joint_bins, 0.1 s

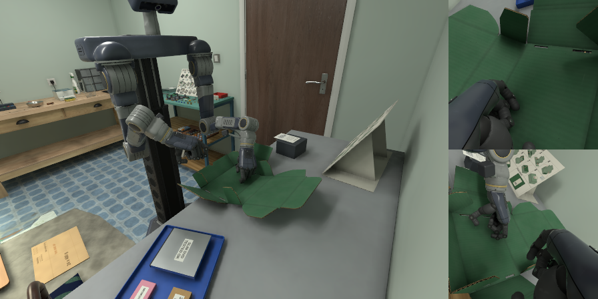R joints 8 -2 8 129 41 -96 -43, 363 -146 930, 11 15 -98, 72 67 18, 31, tips 16 15 107, 16 78 107, 6 44 74, -10 41 66, -21 39 60. L joints -18 12 8 88 24 -82 -28, 425 39 782, -26 -7 -96, -71 69 14, 30, tips 16 -15 107, 16 -78 107, 6 -44 74, -10 -40 66, -22 -39 60. Torso joints 597. Base. Camera 883 -583 1305, -58 68 -44, 77 63 -5

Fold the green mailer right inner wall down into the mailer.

120 121 118 133 109 138 151 81 128 128 128 128 128 128 128 128 128 128 128 128 128 128 128 128 128 128 128 128 128 128 101 128 128 128 129 128 129 128 128 128 128 128 128 128 128 128 128 128 128 128
